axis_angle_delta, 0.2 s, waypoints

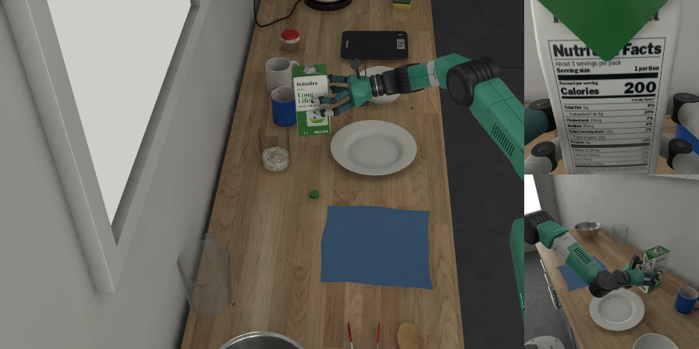R 623 -532 173, 97 10 -20, 10 -99 -5, 52, tips 18 -35 146, 18 34 146, -18 34 146, -18 -35 146. Camera 500 1141 1404, 13 -74 -67, -99 -11 -6

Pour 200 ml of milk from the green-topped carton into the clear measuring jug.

position: -1.7 2.9 1.9; rotation: 0.51 0.30 0.80 10.6; gripper: 3.8; thumb: 0.0 2.7 -0.8; index: 0.0 -4.0 -1.5; middle: 0.0 -4.0 -1.5; ring: 0.0 4.1 -1.6
